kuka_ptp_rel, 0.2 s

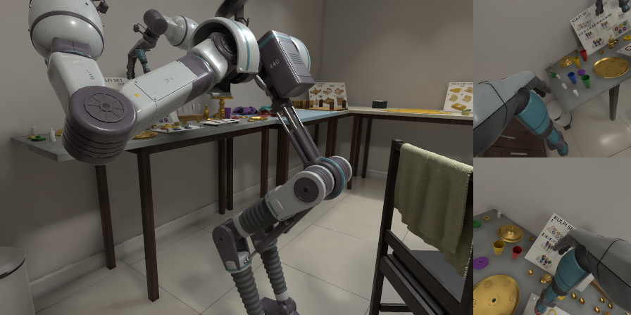R joints 137 24 -81 111 69 -96 84, 688 84 1089, 0 0 -100, 100 0 0, 119, tips 21 -14 152, 30 130 154, 6 130 155. L joints 0 63 79 134 91 -98 18, 405 523 1069, 1 -4 -100, -100 4 -1, 119, tips 21 14 152, 30 -130 154, 6 -130 154. Torso joints 324. Base. Camera -550 932 1047, 60 -77 -24, -79 -61 0

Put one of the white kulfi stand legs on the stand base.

R: PTP_REL {A1 -0.11, A2 0.02, A3 -0.07, A4 0.05, A5 -0.08, A6 0.06, A7 0.04}
L: PTP_REL {A1 3.24, A2 0.45, A3 -3.84, A4 -0.12, A5 -0.84, A6 0.18, A7 0.92}
SET_torso({t1 1.2})
